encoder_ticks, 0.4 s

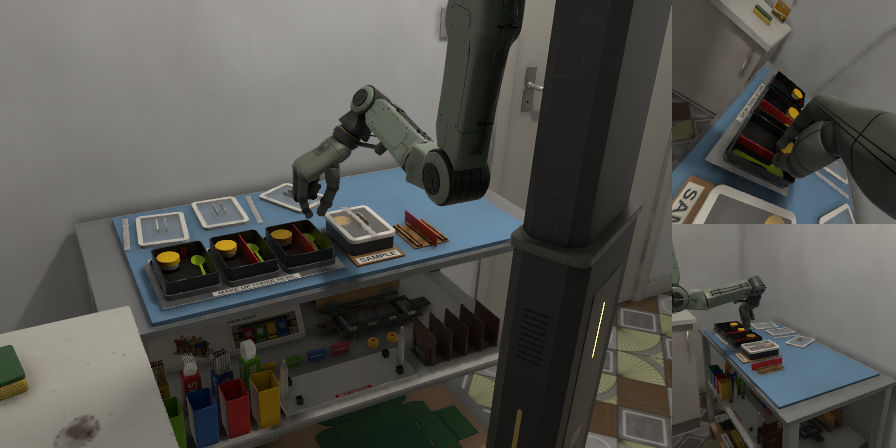R joints 28 0 102 39 -94 -82, 477 -65 944, 7 0 -100, 52 85 3, 1, tips 19 42 148, 22 71 150, 8 52 89, -14 48 80. Torso joints 831. Base. Camera -414 986 1599, 55 -70 -45, -78 -62 1
2369,2045,3206,2489,980,1112,1,19,42,148,22,71,150,8,52,89,-14,48,80,831,0,0,2048

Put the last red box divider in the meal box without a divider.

2526,2050,3194,2491,890,954,1,19,42,148,22,70,150,8,52,89,-14,48,79,831,0,0,2048
